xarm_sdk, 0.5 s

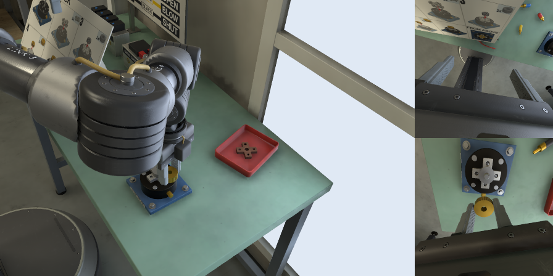R 363 -470 105, 0 0 -100, 96 29 0, 35. L 315 -33 351, 0 0 -100, 0 -100 0, 110. Camera 53 -922 749, 49 53 -70, 78 -62 7
right.set_servo_cartesian([363.1, -470.0, 105.1, -180.0, 0.2, 107.1])
right.set_gripper_position(268)
left.set_servo_cartesian([314.9, -33.5, 350.6, -179.9, 0.1, 0.0])
left.set_gripper_position(850)

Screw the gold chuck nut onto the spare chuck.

right.set_servo_cartesian([365.0, -420.7, 108.3, -180.3, 0.1, 122.2])
right.set_gripper_position(195)
left.set_servo_cartesian([314.9, -33.2, 350.6, -180.0, 0.0, 0.0])
